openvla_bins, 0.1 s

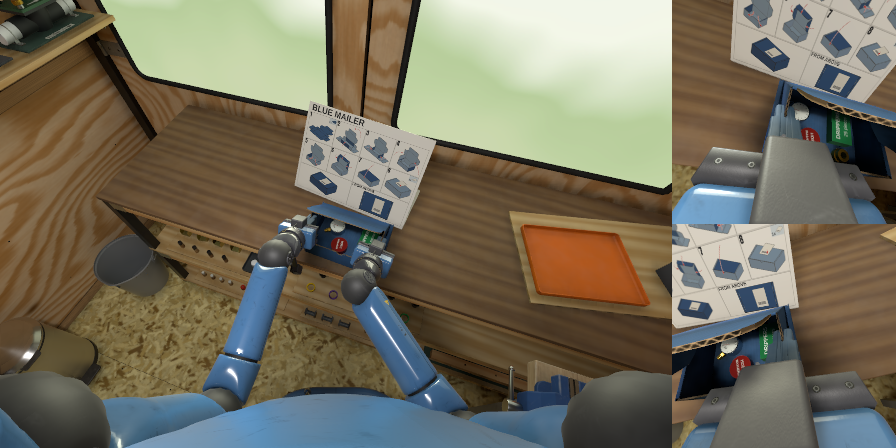R 122 53 841, 33 -36 87, 91 37 -20, 2. L -71 -10 885, 29 -37 88, 95 23 -22, 2. Base. Head 0 56. Camera 860, 0 -56 -83

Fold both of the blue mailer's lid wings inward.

127 133 131 139 132 124 0 127 133 132 139 131 127 0 128 128 128 128 128
